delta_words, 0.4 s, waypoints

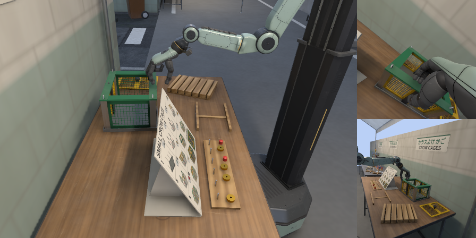R -76 525 1134, -7 100 -1, -99 -8 -8, 47, tips 19 23 149, 31 89 150, 8 89 149, -13 48 80. Base. Camera 737, 1 55 84, 100 -3 0

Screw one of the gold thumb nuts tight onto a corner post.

R right 101 down 17 near 111 tipright 1 open 1t500500500r500500500 B500500500
